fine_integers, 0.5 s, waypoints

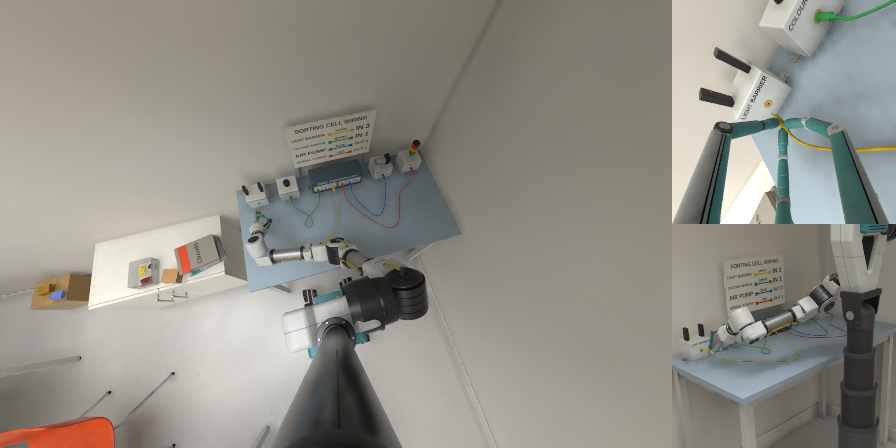R 604 250 58, 78 2 -62, -62 -1 -78, 7, tips 0 -14 200, 8 2 198, -7 2 198. Base. Camera 31 -16 1180, 35 -10 -93, -27 -96 0
60375,25034,5828,-16974,16627,-8062,689,0,-1413,19960,766,209,19827,-709,232,19816,0,0,0

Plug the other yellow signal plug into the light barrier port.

62931,25178,4616,-16779,16943,-8096,545,0,-1415,19967,-653,46,19357,681,61,19355,14,-4,1
